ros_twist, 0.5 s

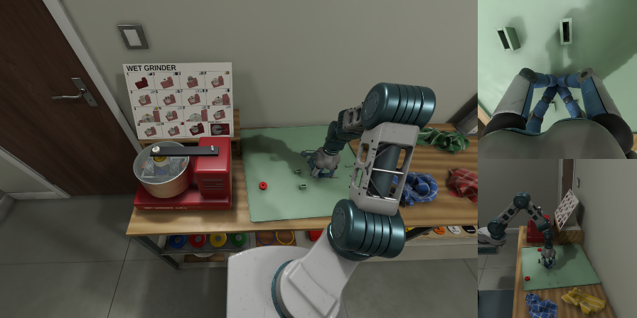R 520 -197 23, 0 -1 -100, 69 -73 1, 6, tips 0 -13 154, 12 0 153, 0 12 154, -13 0 154. Base. Camera 14 163 776, 62 0 -79, -1 -100 0

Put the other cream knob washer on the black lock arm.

twist: {linear: {x: -0.005, y: 0.065, z: 0.105}, angular: {x: 0.01, y: -0.01, z: 0.14}}
gripper: {position: 0.000}
thumb: {thumb_x: 0.000, thumb_y: 0.008, thumb_z: -0.004}
index: {index_x: -0.011, index_y: 0.000, index_z: -0.006}
middle: {middle_x: 0.000, middle_y: -0.012, middle_z: -0.007}
ring: {ring_x: 0.012, ring_y: 0.000, ring_z: -0.007}
cmd_vel: {linear: {x: 0.000, y: 0.000}, angular: {z: 0.000}}
